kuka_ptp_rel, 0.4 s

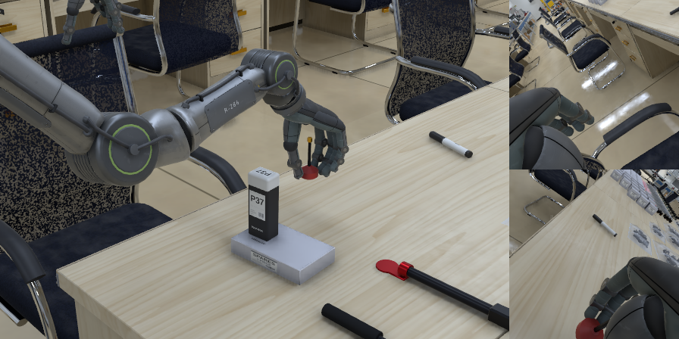R joints 36 16 66 10 -65 10, 808 -330 112, 0 0 -100, 100 -8 0, 28, tips 18 32 148, 25 77 149, 5 78 149, -15 71 145, -33 74 130. L joints 35 15 100 11 -96 12, 729 266 266, 0 0 -100, -100 0 0, 114, tips 18 13 147, 25 -124 148, 5 -124 149, -15 -125 145, -33 -123 122. Torso joints 846. Camera -166 -1217 745, 62 66 -44, 73 -69 0

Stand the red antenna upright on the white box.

R: PTP_REL {A1 -8.88, A2 6.28, A3 12.32, A4 6.30, A5 -3.66, A6 -0.36}
R: GRIP(13.0)
